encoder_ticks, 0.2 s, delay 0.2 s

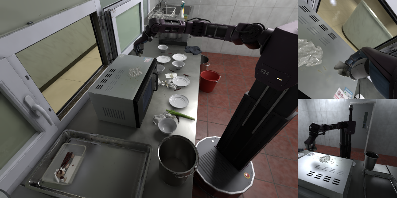R joints 32 80 -20 72 60 -66 30, 451 -616 1130, 0 -1 -100, 74 -67 1, 0, tips 10 48 97, 18 48 105, 2 51 106, -10 42 103, -24 43 92. Torso joints 802. Camera 838 212 1598, -34 -64 -69, -87 49 -2
2418,2959,1816,2869,2730,1295,2387,0,10,48,97,18,48,105,2,51,106,-10,42,103,-24,43,92,802

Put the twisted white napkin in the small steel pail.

2376,2967,1813,3076,2739,1277,2459,0,17,61,88,17,28,96,4,39,101,-10,42,103,-24,43,92,802
